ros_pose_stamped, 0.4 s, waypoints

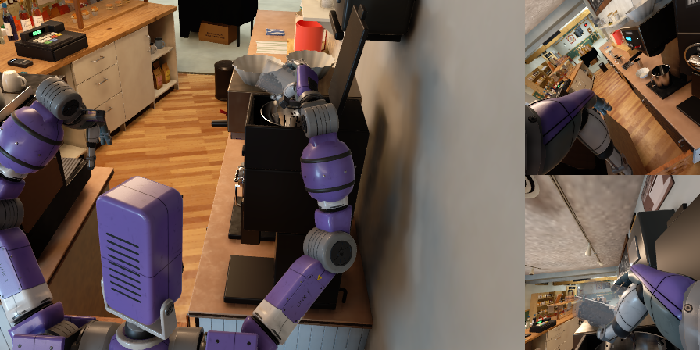R 584 -255 745, 71 57 -41, 66 -34 68, 70, tips 15 5 124, 21 90 125, 4 90 125, -13 89 121. L 447 193 587, 0 0 -100, -100 0 0, 96, tips 15 12 123, 21 -106 124, 4 -106 125, -13 -107 122. Camera -512 -245 1201, 83 2 -56, 5 -100 4
right_pose: {position: {x: 0.5838, y: -0.2553, z: 0.7447}, orientation: {x: 0.613, y: 0.574, z: 0.541, w: 0.044}}
right_gripper: {position: 0.0703}
right_thumb: {thumb_x: 0.0147, thumb_y: 0.0049, thumb_z: 0.1245}
right_index: {index_x: 0.0208, index_y: 0.0902, index_z: 0.1253}
right_middle: {middle_x: 0.0038, middle_y: 0.0901, middle_z: 0.1248}
right_ring: {ring_x: -0.0125, ring_y: 0.0891, ring_z: 0.1214}
left_pose: {position: {x: 0.4471, y: 0.1929, z: 0.5872}, orientation: {x: 0.707, y: -0.707, z: 0.000, w: 0.001}}
left_gripper: {position: 0.0960}
left_thumb: {thumb_x: 0.0150, thumb_y: 0.0121, thumb_z: 0.1231}
left_index: {index_x: 0.0211, index_y: -0.1057, index_z: 0.1242}
left_middle: {middle_x: 0.0040, middle_y: -0.1062, middle_z: 0.1253}
left_ring: {ring_x: -0.0125, ring_y: -0.1069, ring_z: 0.1215}

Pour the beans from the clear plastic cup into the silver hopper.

right_pose: {position: {x: 0.5828, y: -0.2686, z: 0.7475}, orientation: {x: 0.611, y: 0.517, z: 0.599, w: -0.021}}
right_gripper: {position: 0.0555}
right_thumb: {thumb_x: 0.0158, thumb_y: 0.0227, thumb_z: 0.1236}
right_index: {index_x: 0.0206, index_y: 0.0791, index_z: 0.1254}
right_middle: {middle_x: 0.0039, middle_y: 0.0852, middle_z: 0.1244}
right_ring: {ring_x: -0.0125, ring_y: 0.0873, ring_z: 0.1215}
left_pose: {position: {x: 0.4471, y: 0.1930, z: 0.5872}, orientation: {x: 0.707, y: -0.707, z: 0.000, w: 0.001}}
